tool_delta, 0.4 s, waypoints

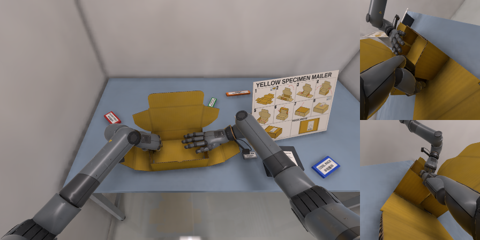R 107 696 404, -38 93 -1, -93 -38 -2, 28, tips 58 103 74, 33 143 96, 6 153 102, -22 144 97. L -122 691 407, -1 95 31, -100 0 -5, 0, tips 17 -39 122, 24 -53 124, 6 -52 124, -13 -50 120. Base. Head 0 50. Camera 1493, 0 77 64, 100 0 0

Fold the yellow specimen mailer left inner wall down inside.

R498498504500500500501t501499501i500500500m500500500r500499501 L502502505500501500500t505477489i499515493m500506497r500504498 B500500500
